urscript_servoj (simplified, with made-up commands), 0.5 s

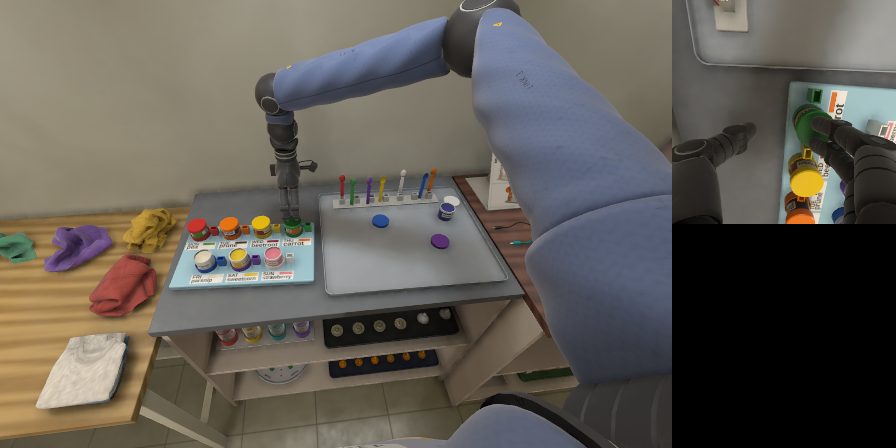R joints 100 20 -116 86 -69 13 -13, 832 -71 85, -4 2 -100, -98 20 5, 69, tips 0 -47 177, 15 44 176, -15 45 176. Torso joints 762. Base. Head -15 46. Camera 131 -26 719, 67 -18 -72, -26 -97 0
servoj([1.7497, 0.3560, -2.0166, 1.5070, -1.2033, 0.2338, -0.2194])
rq_move(139)
set_thumb([0.000, -0.047, 0.177])
set_index([0.015, 0.044, 0.176])
set_middle([-0.015, 0.045, 0.176])
set_torso([0.762])
set_base([0.000, 0.000, 0.0000])
set_head([-0.2650, 0.8028])

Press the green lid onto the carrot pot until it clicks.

servoj([1.7724, 0.3730, -2.0207, 1.5619, -1.1933, 0.1843, -0.1685])
rq_move(134)
set_index([0.015, 0.047, 0.180])
set_middle([-0.015, 0.048, 0.180])
set_base([0.000, 0.000, 0.0003])
